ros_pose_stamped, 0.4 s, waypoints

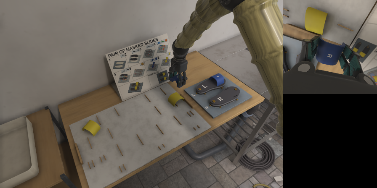R 589 -699 101, 1 0 -100, 84 -55 1, 70. Base. Camera 392 133 853, 33 -62 -71, -91 -41 -7
pose: {position: {x: 0.5889, y: -0.6993, z: 0.1012}, orientation: {x: 0.879, y: 0.476, z: 0.005, w: 0.001}}
gripper: {position: 0.0697}
base: {forward: 0.0000, left: 0.0000, turn_left: 0.000}

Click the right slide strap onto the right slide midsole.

pose: {position: {x: 0.4424, y: -0.7304, z: 0.1144}, orientation: {x: 0.888, y: 0.460, z: 0.005, w: -0.001}}
gripper: {position: 0.0611}
base: {forward: 0.0001, left: 0.0001, turn_left: 0.000}
